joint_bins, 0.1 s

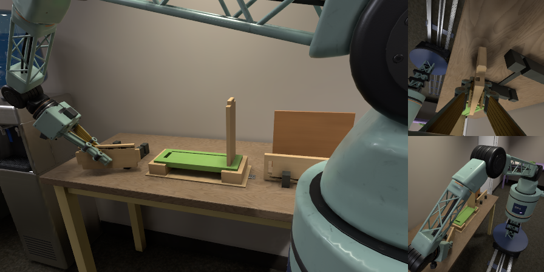R joints 17 70 62 -24 83 -26, 776 -374 61, -63 -22 -75, 33 -95 1, 12. Torso joints 157. Camera 168 299 431, 30 -89 -34, -95 -30 -5

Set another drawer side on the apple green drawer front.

128 125 129 128 130 127 0 128
